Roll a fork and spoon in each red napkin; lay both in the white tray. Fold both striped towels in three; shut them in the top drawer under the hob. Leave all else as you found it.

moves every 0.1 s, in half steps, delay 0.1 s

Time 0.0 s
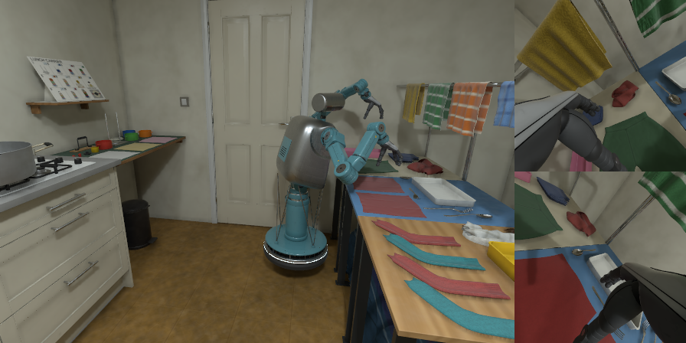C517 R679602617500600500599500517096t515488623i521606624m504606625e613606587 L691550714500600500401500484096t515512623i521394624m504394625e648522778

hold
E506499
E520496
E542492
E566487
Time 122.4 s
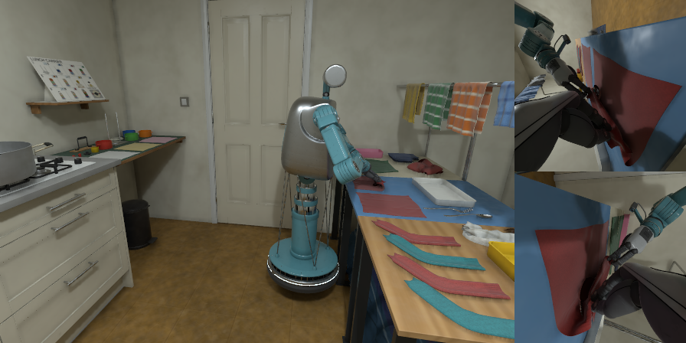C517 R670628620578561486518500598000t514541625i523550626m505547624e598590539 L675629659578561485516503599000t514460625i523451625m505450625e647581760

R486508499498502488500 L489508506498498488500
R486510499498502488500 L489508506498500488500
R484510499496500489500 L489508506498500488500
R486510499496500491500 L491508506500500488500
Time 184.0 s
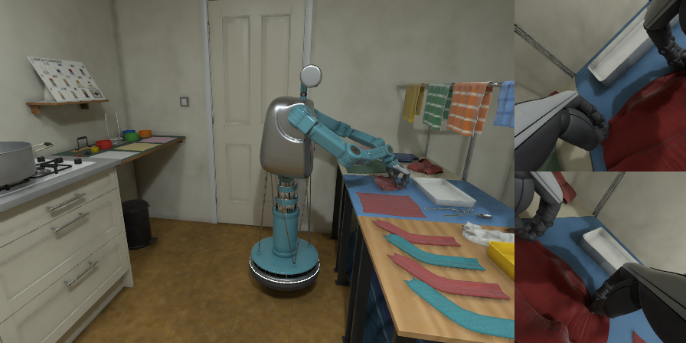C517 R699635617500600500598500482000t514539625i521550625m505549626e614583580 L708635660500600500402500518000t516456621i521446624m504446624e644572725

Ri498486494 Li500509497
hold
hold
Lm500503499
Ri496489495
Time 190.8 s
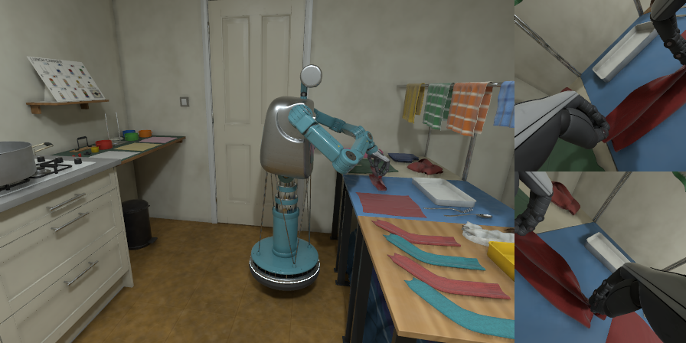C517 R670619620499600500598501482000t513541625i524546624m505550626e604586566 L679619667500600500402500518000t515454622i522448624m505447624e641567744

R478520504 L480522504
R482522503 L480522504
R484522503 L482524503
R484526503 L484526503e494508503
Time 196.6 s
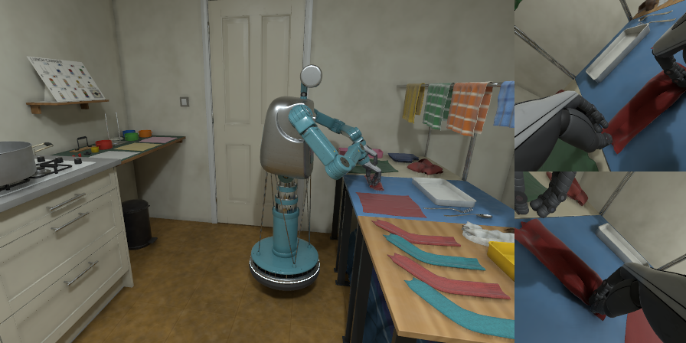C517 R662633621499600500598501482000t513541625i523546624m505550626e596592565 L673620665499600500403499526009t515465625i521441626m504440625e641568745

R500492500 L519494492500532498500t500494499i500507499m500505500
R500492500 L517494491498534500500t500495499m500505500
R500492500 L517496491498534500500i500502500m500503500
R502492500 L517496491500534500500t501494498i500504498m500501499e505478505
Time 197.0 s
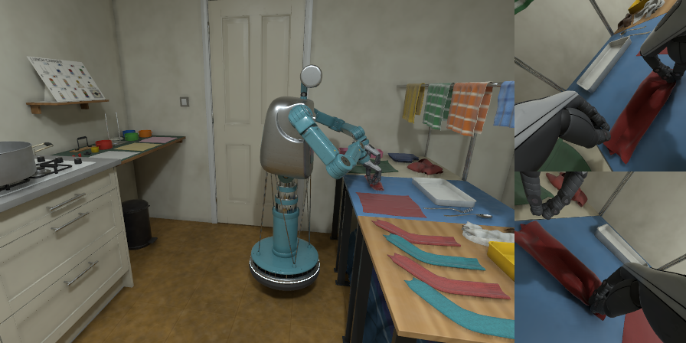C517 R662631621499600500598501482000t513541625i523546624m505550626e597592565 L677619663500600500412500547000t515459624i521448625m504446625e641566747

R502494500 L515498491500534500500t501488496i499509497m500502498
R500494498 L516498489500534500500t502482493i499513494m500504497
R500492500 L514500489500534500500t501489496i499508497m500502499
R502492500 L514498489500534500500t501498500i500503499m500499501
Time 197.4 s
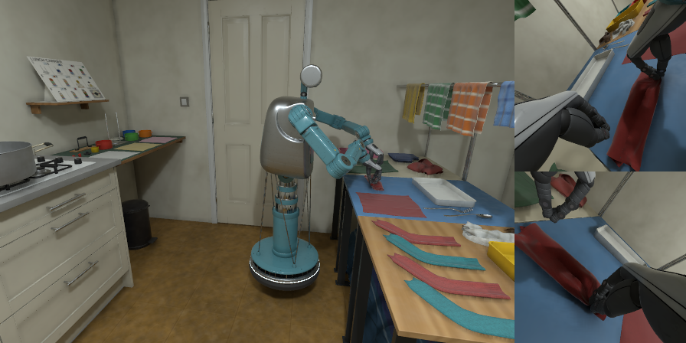C517 R662630621499600500598501482000t513541625i523546624m505550626e597591565 L680618661500600500426499568000t514456624i521449626m504448624e642562748

R500492500 L514500487500534500500
R500492498 L514500487500534500500t501498499i500503499
R500492498 L512500486498534500500i500503499
R502494500 L512502486498534500500
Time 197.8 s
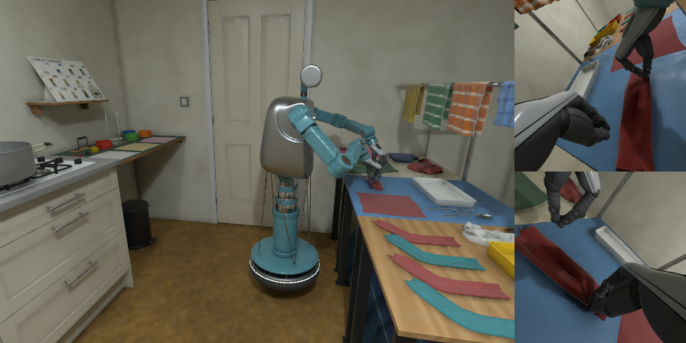C517 R662628621499600500598501482000t513541625i523546624m505550626e598591565 L683618659499600501445499584000t514457624i521448626m504448625e644559745

R502494500 L513502483500534500500
R500492500 L513504481500534500500
R500492500 L511504480500534500500
R500492500 L509506480500534498500
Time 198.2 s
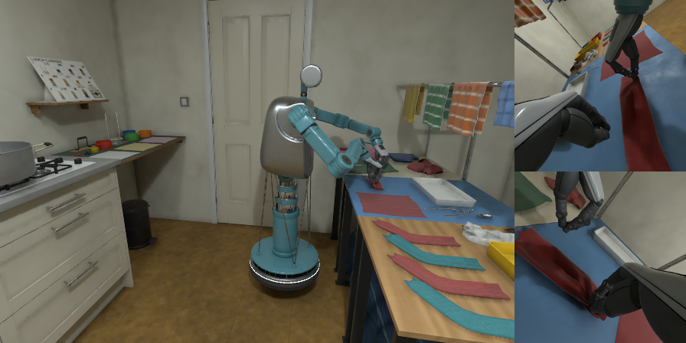C517 R662626621499600500598501482000t513541625i523546624m505550626e598590564 L686619655499600500468500595000t514457624i522448626m504448625e646559740

R502492500 L508506478500534498500
R502494500 L506506479500532500500e507504460
R502496498 L505506481500528500500e507502460
R500496498 L506504487500522500500
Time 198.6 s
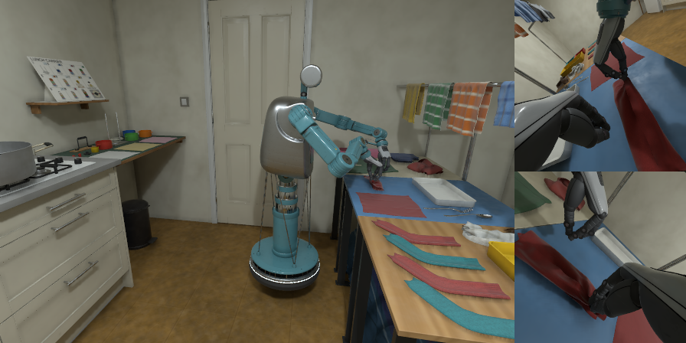C517 R662625621499600500598501482000t513541625i523546624m505550626e599590565 L688620651499600500491500600000t514457624i522448626m504448625e647561732

R500496500 L504504489500516500500
hold
hold
hold
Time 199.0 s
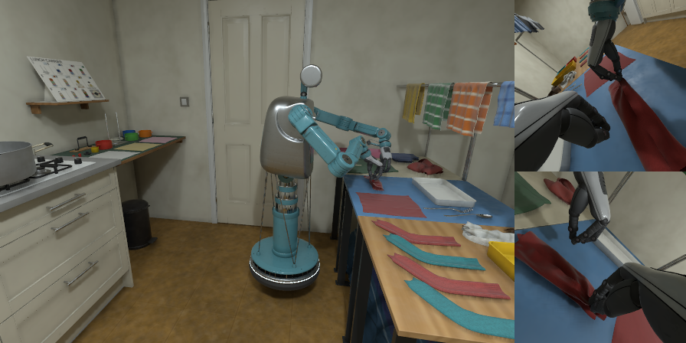C517 R662624621499600500598501482000t513541625i523546624m505550626e599589564 L688621648499600500504500600000t514457624i522448626m504448625e648562726

R500498500 L500500498496502499500
R502496500 L499502496490502500500
R504494499 L497502494482504501500
R506492499 L497502492476504502500
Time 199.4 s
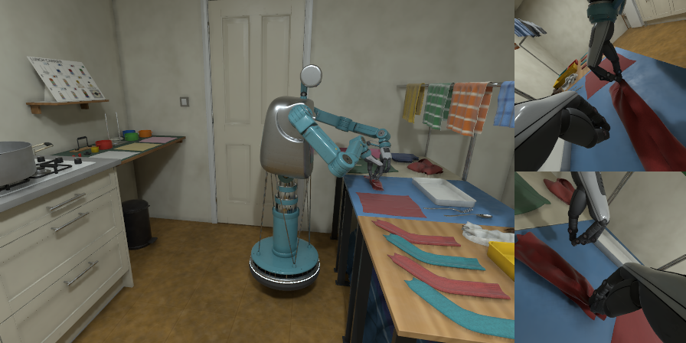C517 R663624621499600500598501482000t513541625i523546624m505550626e599589564 L688621647499600495505505600000t514457624i522448626m504448625e647563727

R506492499 L496504489474504503500
R506492499 L496506489474504503500
R506492499 L496504489474504503500
R506492499 L496504489474504503500
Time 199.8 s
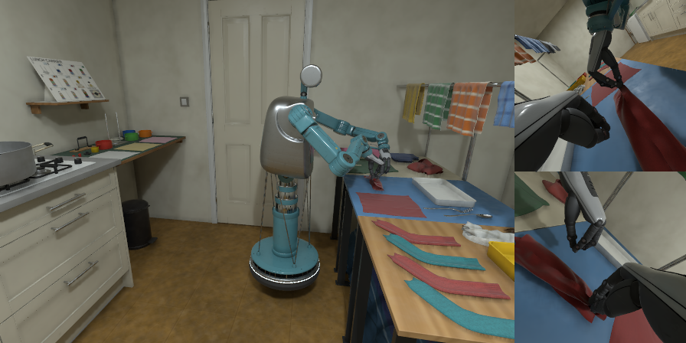C517 R664622621499600500598501482000t513541625i523546624m505550626e600589565 L687622645497597476508524597000t514457624i522448626m504448625e645569729

R504492499 L496504489474504503500
R504494499 L496506489474504501500
R506492499 L496506489474504501500
R506492499 L496506489474504503500
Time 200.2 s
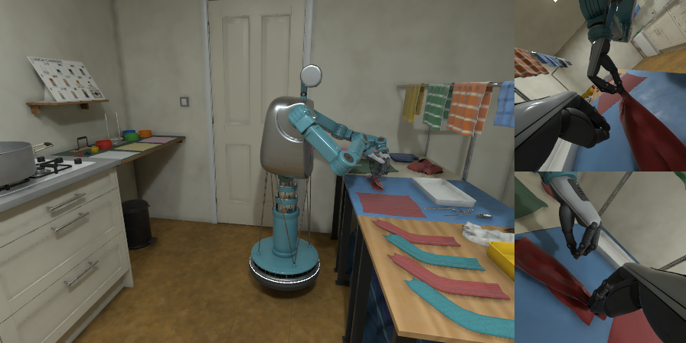C517 R665620620499600500598501482000t513541625i523546624m505550626e601588565 L686622641495591458510542590000t514457624i522448626m504448625e641576728

R504494499 L496504491478504502500
R502496500 L497504492484504501500
hold
hold
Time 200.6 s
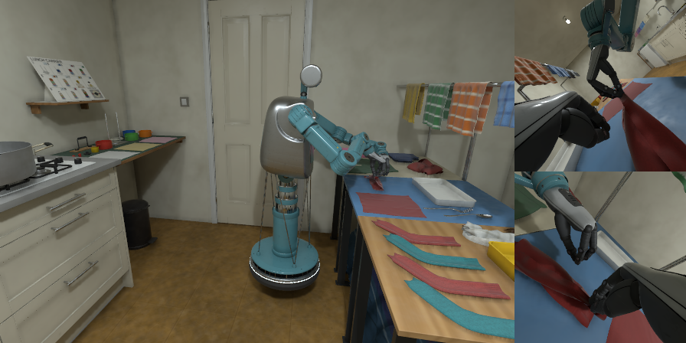C517 R666619620499600500598501482000t513541625i523546624m505550626e602587565 L686623639492584446512555583000t514457624i522448626m504448625e639581724

hold
R496504501 L503502506
R492508501 L507506515
R486516501 L509510525
R482520503 L509514529
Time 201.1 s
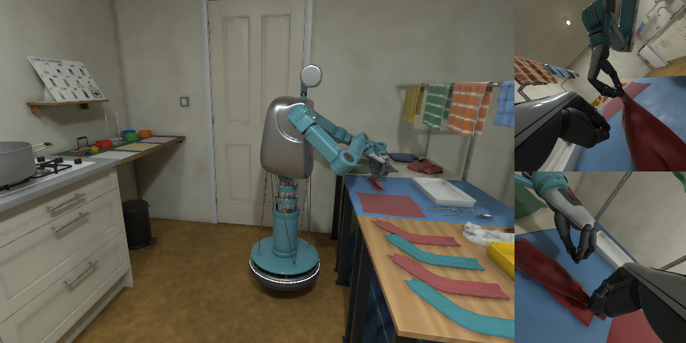C517 R665620620499600500598501482000t513541625i523546624m505550626e601588565 L686623641492584446512555583000t514457624i522448626m504448625e639581724

R484524503 L510516531
R488526502 L508516533
R490530502 L508518533
R490528502 L506518533e501496508
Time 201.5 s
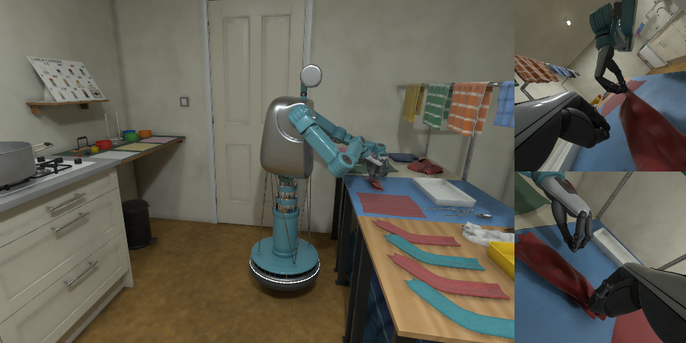C517 R662625621499600500598501482000t513541625i523546624m505550626e598590565 L688627647492584446512555583000t514457624i522448626m504448625e639581725

R492528501 L504520532e502498510
R494528503 L502518532
R498524502e496502499 L498516525
R500516500 L497510519
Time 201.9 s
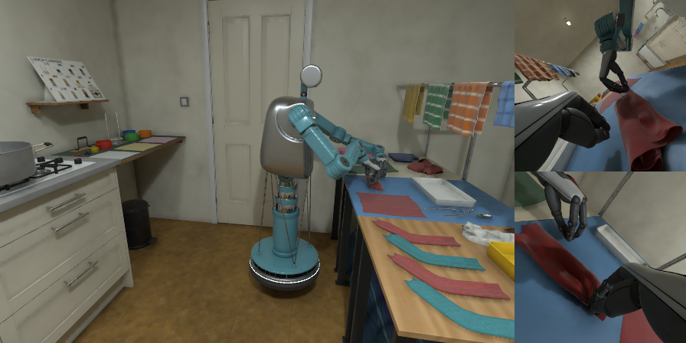C517 R660631621499600500598501482000t513541625i523546624m505550626e596592565 L689631654492584446512555583000t514457624i522448626m504448625e638581727

R500508500 L498506509
L498504502
R500500500
Lt501498499
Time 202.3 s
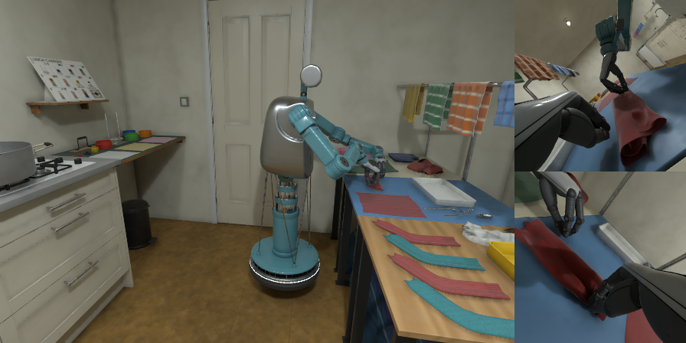C517 R660633622499600500598501482000t513541625i523546624m505550626e596592565 L689632656492584446512555583000t514457624i522448626m504448625e638582728

hold
R498500500 L496500501
R492500501 L490500502
R484500503 L484500503
R478500504 L478498504
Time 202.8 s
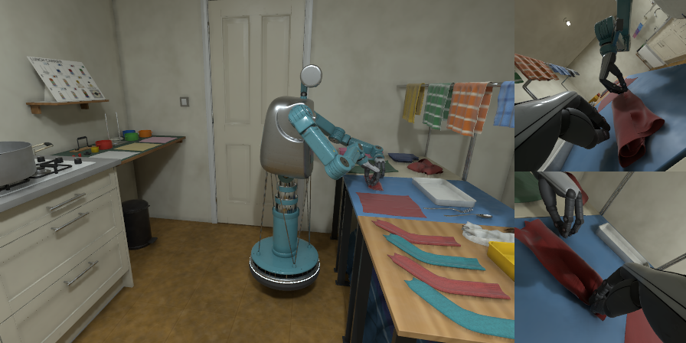C517 R660633622499600500598501482000t513541625i523546624m505550626e595593565 L688632657492584446512554583000t514458623i521448626m504448625e637582729

R472500505 L470500505
R469502506 L467500506
R467500506 L465500506t501494498i500504498m500501499
R467500506 L465498506t502487496i499509497m500503499
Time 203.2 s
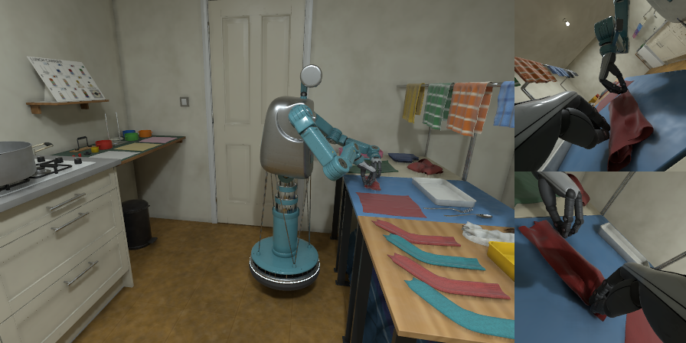C517 R654633623499600500598501482000t513541625i523546624m505550626e593594564 L682632658492584446512554583000t514458623i521448626m504448625e634585736

R469500506 L465500506t503482494i498512495m500504498
R469500506 L465500506t503483494
R467502506 L465500506e484502533
R467502506 L465500506i499513495m501504498e484500533
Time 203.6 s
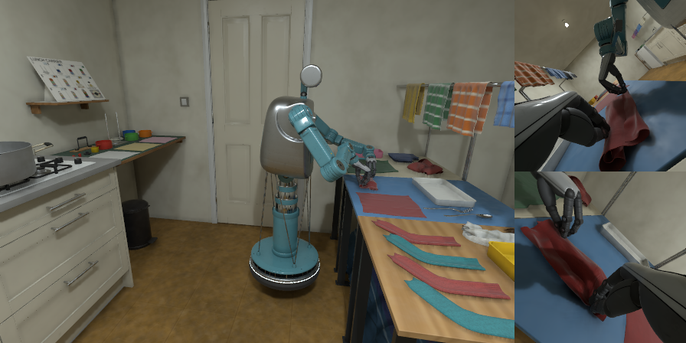C517 R647633624500600500598500482000t513541625i523546624m505550626e590596563 L674632659492584446512554583000t513455623i521449626m504448624e629587744

R467500506 L463500507e481500530
R467500506 L463500507t504485494e481502528
R467500506 L465500506i499513494e482500526
R466502504 L465502506t504484494
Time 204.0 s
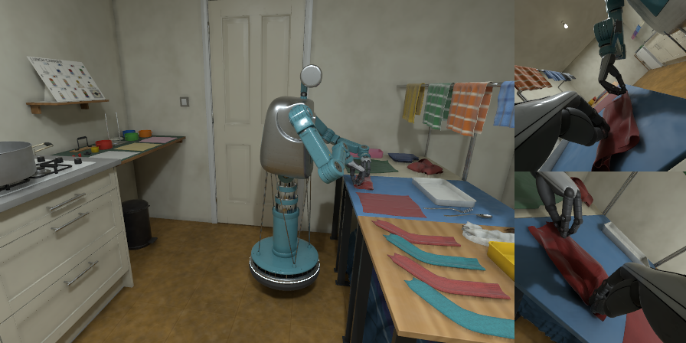C517 R640633625500600500598500482000t513541625i523546624m505550626e587597563 L667632660492584446512554583000t513455623i521449626m504448625e625587751

R469500506e491502498 L467500506
R472500505 L467500506
R478500504 L474498505
R482500503 L480500504
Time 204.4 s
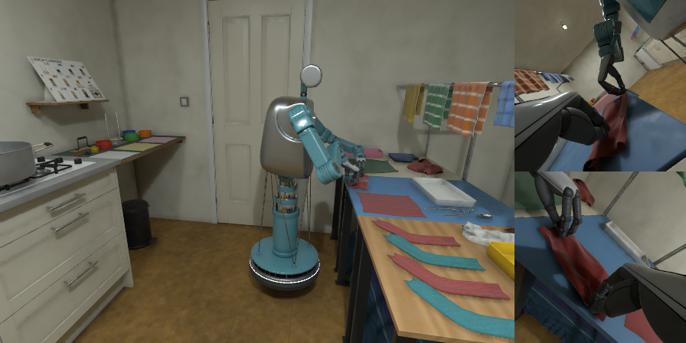C517 R633633626500600500598500482000t513541625i523546624m505550626e585598562 L659632662492584446512554583000t513454623i521449625m504448625e621586756

R488500502 L488500502
R494500501 Lt504488495i499511496m500504498
Lt502496498i500505498m500501500
Lt502500499i500502499m499499500
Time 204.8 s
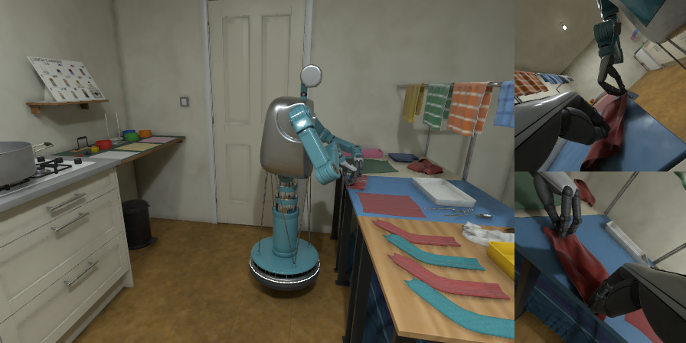C517 R631633627499600500598501482000t513541625i523546624m505550626e584599563 L657632662492584446512554583000t513454623i521449626m504448625e620586758

Lt501500499i500502499
Ri496490496
R498500500t504514495i497495498m500498498
Rt503500498i499507500m499507499 Lm500501500
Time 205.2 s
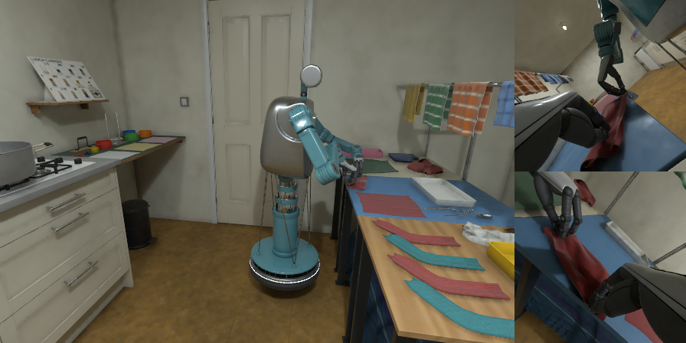C517 R631633627499600500598501482000t513541625i523546624m505550626e584599563 L657632662492584446512555583000t513456623i522448626m503447625e620586758

R496502501t503490499i500512500m500513500
R496500501t503487500i500518501m500513500 Lm501501500
R496500501t503486500i499517500
R496500501t500494500i499508501
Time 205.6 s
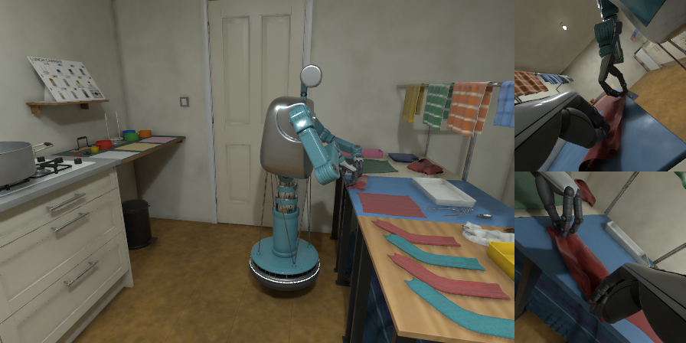C517 R630633627499600500598501482010t515535624i522557625m504561625e583599563 L657632662492584446512555583000t513456623i522448626m504447625e620586757

Rt500499500m500501500
Ri500498500
Rm500499500
hold
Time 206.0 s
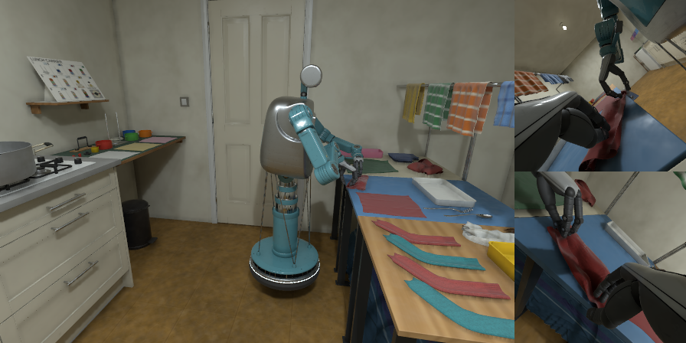C517 R629633627499600500598501482021t515529624i521565625m504565625e583599563 L657632662492584446512555583000t513456623i522448626m504447625e620586757

hold
R500496500t500494500i500506500m500506500 L502486502t501502500i500499500m500498500
R498490500t500488500i500512500m500512500 L505470503t501513502i501488502m500490501
R498484500t500483500i500516500m500517500 L507456507502496500500t500526501i501478502m500478501
R498482500t500485500i500515500m500515500 L508452509504492501500t500528500i500473500m500482500
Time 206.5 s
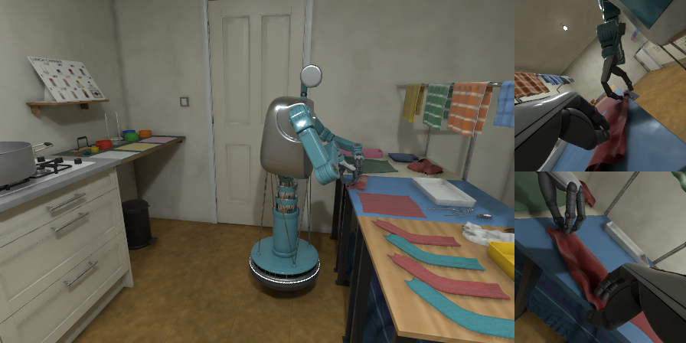C517 R629632627499600500598501482035t515522624i521572625m504572625e583599563 L657628662492584446512554583005t514463624i522443627m504442625e620585758

R498478500 L507460507509482502500i499481499m500485500
R498476500 L509472504513474504500t501510499i499490498m500491499
R500476500 L507480505515470503500t501503500
R502476500 L507482505514470501500e511450526
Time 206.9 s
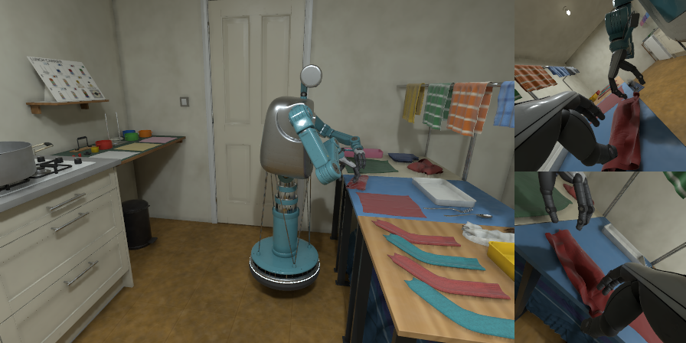C517 R629627627499600500598501482059t515510624i521584625m504584625e585599563 L659620664498588452498548588050t514486624i522420626m504423625e621579764

R506476499 L507484505514470501500t501499501i499501500e516448521
R509478496 L507486505515470503500e515454516
R513478494 L507490503513470506500e510472508
R515480493 L506490501513470504500e502494502
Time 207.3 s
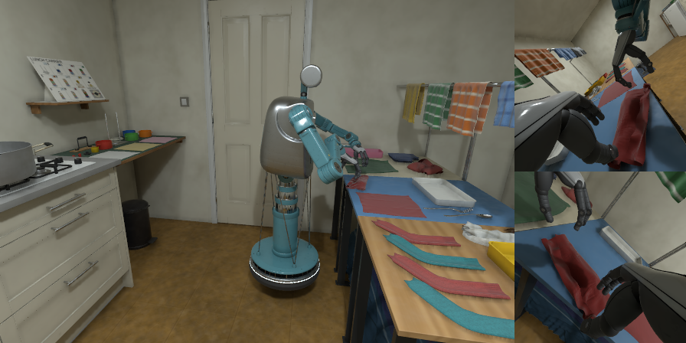C517 R630622627499600500598501482060t515510624i521584625m504584625e587598564 L661617666506593463478538590050t515486624i521421626m504421625e624569769

R517484493 L506494499515468503500e497514494
R519484492 L508496499515468503500
R519486492 L510498498513468504500
R521490492 L510498498513468504500
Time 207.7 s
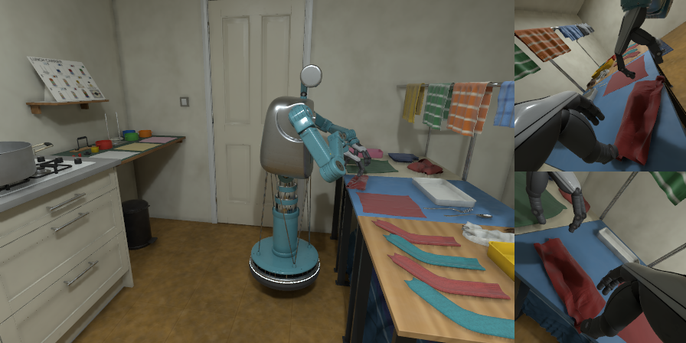C517 R634619625499600500598501482060t515510624i521584625m504584625e590596564 L662616666511596474457528586049t515486625i521421626m504421625e624570768

R521492492500504500500 L509498496511468506500
R521494492500506500500e512492500 L509498496510468508500
R519496494500508498500e513494502 L509500496508468509500
R521496494500510498500 L509500496508468509500
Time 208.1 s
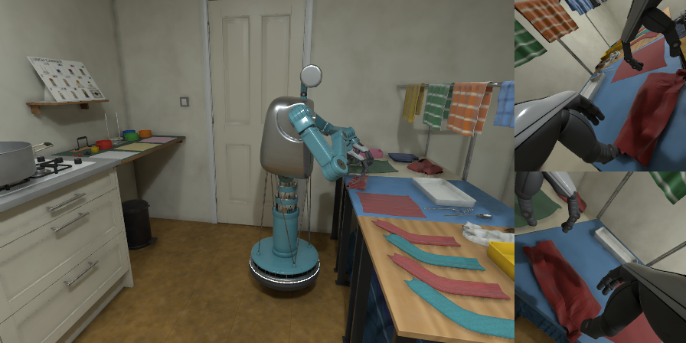C517 R639617623499600500598501479060t515510624i521584625m504584625e592595564 L664616666511598484437519575049t515486625i521421626m504421625e625575763

R521496494500510500500 L507500495508468511500
R522496496500510500500 L507500495510468510500
R521498494500510500500 L509500494510468508500
R521498494500508500500 L509500494508470509500
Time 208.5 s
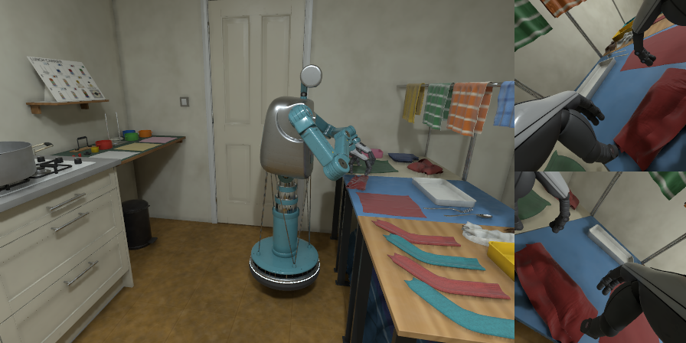C517 R643616622500600500596500472060t515510624i521584625m504584625e594594565 L666616665506600492420509559049t515486625i521421626m504421625e628579756

R520498496500508500500 L509500494508472509500
R520500496500508500500 L507500495507474507500
R516500497500506500500 L505500495507480505500
R512500498500504500500 L503500495505486505500
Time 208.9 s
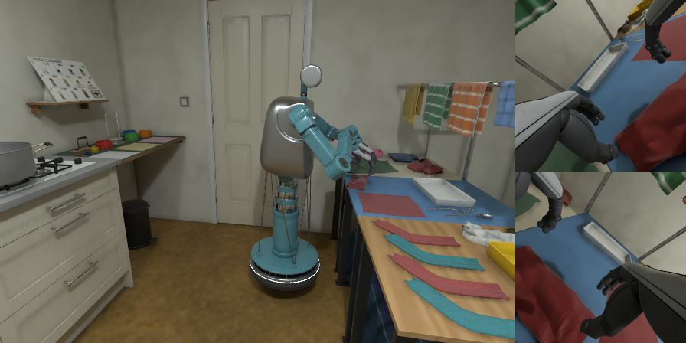C517 R647616621499600500594501467060t515510624i521584625m504584625e596594567 L667616664501600498409502542049t515486625i521421626m504421625e631582747

hold
hold
hold
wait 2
R501506504500500498500t500496500i500504500m500504500 L500506498500502500500
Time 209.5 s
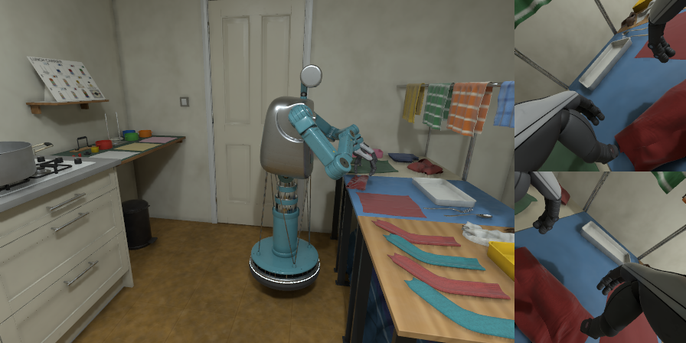C517 R648616621499600500594501465060t515510624i521584625m504584625e597594567 L668616664500600500408500538049t515486625i521421626m504421625e632582744

R499514506 L499516496500504498500t500495499i500504499m500501500
R500524510500498498500 L499526496500508498500t500498500i500503500e495502507
R500530512500498498500 L499534496500510498500t500497500i500502500e492502512
R500534512499498496500t500499500 L499536496497512496500t500491499i500506499m500504500
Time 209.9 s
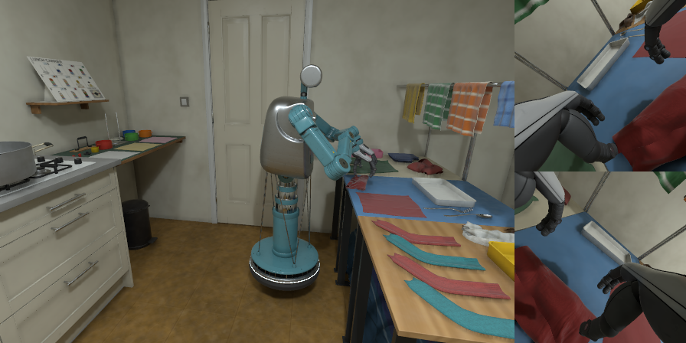C517 R648619622500600500594500466067t515506624i521588625m504588625e596595568 L668619663500600500409501541045t515483624i521424625m504422625e632583745

R499536508499498496500 L497538496497512496500t499500500i500501500m500500501
R498538502 L498536498498508498500t500494499i500505499m500502500
R498536500500500498500 L498536498500504498500t500503500i500498500m500501500
R498530500e493504495 L500530500i500498500
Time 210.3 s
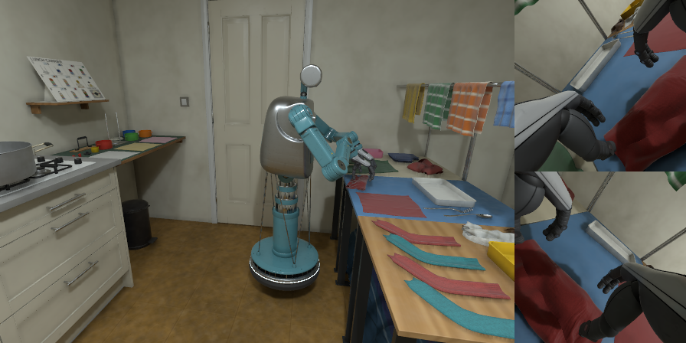C517 R648626624503600499594497467068t515505624i521588625m504588625e593597568 L667627662502600498412503548040t515479624i521426625m504423625e629585747

R500520500 L498520500500502500500
R500510500 L500510500
L500504500
hold
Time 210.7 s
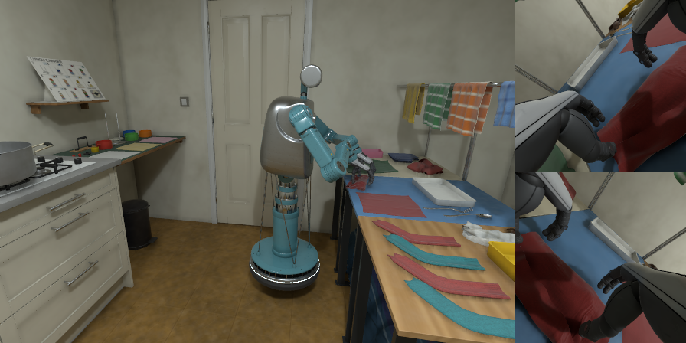C517 R648631624503600499594497467068t515505624i521588625m504588625e591597568 L667632662503600499413503549041t515481624i521425625m504425625e628586747

hold
hold
R505498505t500505500i500494500m500495500 L502500500
R508498509500498500500 L504500499500502500500t500496500i500502500m500501500
R508498511t500505500m500495500 L504500499500504500500t500499500i500501500m500502500
